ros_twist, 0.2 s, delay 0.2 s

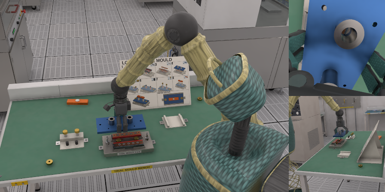R 691 -104 117, 0 0 -100, 81 -59 0, 110. Base. Camera -223 731 1122, 56 -61 -56, -73 -69 3

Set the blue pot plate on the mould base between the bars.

twist: {linear: {x: -0.035, y: -0.002, z: -0.054}, angular: {x: 0.00, y: 0.00, z: 0.00}}
gripper: {position: 0.100}
cmd_vel: {linear: {x: 0.000, y: 0.000}, angular: {z: 0.00}}
